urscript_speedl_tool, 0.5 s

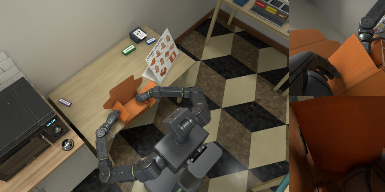R -83 1633 885, -47 72 51, -73 0 -68, 0, tips 19 34 101, 18 42 105, 3 38 104, -11 39 102, -24 40 91. L -228 1560 690, 32 74 59, -35 67 -65, 45, tips 13 -13 105, 16 -68 105, 3 -75 105, -11 -77 102, -22 -75 92. Base. Camera 2437, -2 87 48, 100 2 0

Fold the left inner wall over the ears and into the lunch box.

speedl(in_tool([0.002, 0.000, 0.000, 0.00, 0.01, 0.00]), a=5) # right
rq_move(255) # right
set_thumb([0.000, 0.000, 0.000]) # right
set_index([-0.001, 0.000, -0.002]) # right
set_middle([0.000, -0.002, -0.002]) # right
set_ring([0.000, 0.000, 0.000]) # right
set_little([0.000, 0.000, 0.000]) # right
speedl(in_tool([0.011, -0.015, 0.060, -0.61, 0.21, 0.33]), a=5) # left
rq_move(78) # left
set_thumb([-0.001, 0.014, 0.001]) # left
set_index([0.002, -0.008, 0.000]) # left
set_middle([0.000, 0.005, 0.000]) # left
set_ring([0.000, 0.006, 0.000]) # left
set_little([-0.001, 0.005, 0.002]) # left
set_base([0.000, 0.000, 0.000])
